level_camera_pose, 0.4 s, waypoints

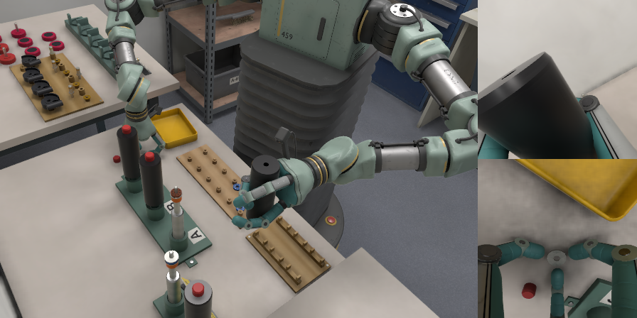R -231 871 903, 0 100 0, 50 0 -87, 34, tips 0 -27 132, 21 12 132, -21 12 132. L 35 549 461, -86 0 -50, -50 0 86, 29, tips 0 -13 124, 19 -14 147, -28 -14 147. Base. Camera 871, 5 69 72, 100 -7 0
R442718476500600500550500413034t500500500i500500500m500500500 L509637365414500450450500586029t500500500i500500500m500500500 B500500500

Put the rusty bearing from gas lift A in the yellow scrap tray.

R442711475500600500550500413035t500501500m499500500 L509637365414501450450500586036t500485487i499516498m497508499
